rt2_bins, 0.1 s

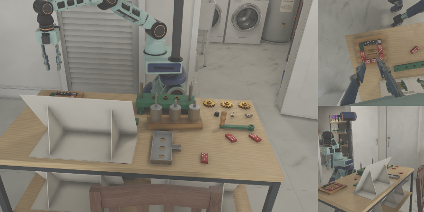R 570 367 214, 0 0 -100, -100 5 0, 40. Base. Camera 191 1741 794, -10 -85 -51, -100 10 3

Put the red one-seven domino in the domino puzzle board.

0 128 128 128 128 128 128 181 109 130 128
